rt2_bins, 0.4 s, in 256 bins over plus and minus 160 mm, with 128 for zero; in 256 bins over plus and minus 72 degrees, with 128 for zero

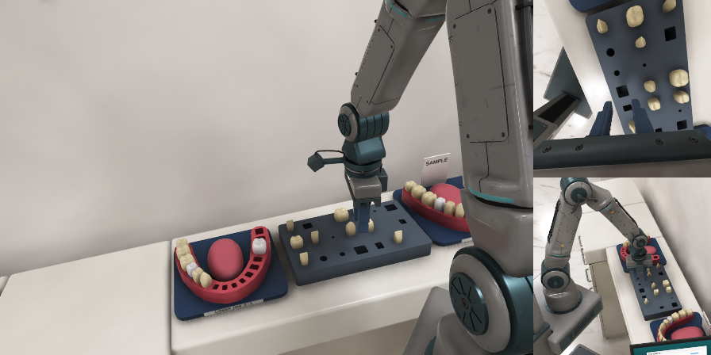R 337 -220 116, 1 0 -100, 59 -81 1, 29. Base. Camera 78 379 627, 54 -66 -52, -81 -58 -11

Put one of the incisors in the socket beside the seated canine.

0 88 85 121 128 128 144 187 128 128 128
